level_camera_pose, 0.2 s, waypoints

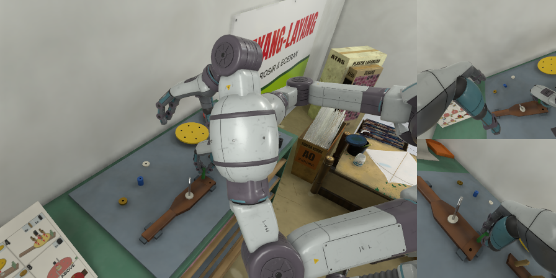R 37 773 768, -5 100 2, -95 -5 30, 3, tips 21 44 153, 34 71 155, 9 65 154. L -24 430 600, 0 100 0, 92 0 -40, 119, tips 21 14 152, 30 -130 154, 6 -130 154. Base. Camera 1677, 4 63 78, 100 -7 0
R509693442495600502405495530003t500500500i500500500m500500500 L494607400500600500592500460119t500500500i500500500m500500500 B500500500

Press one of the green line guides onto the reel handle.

R509694442495600501405495530000t501503499i499497499 L494607400500600500592500461119
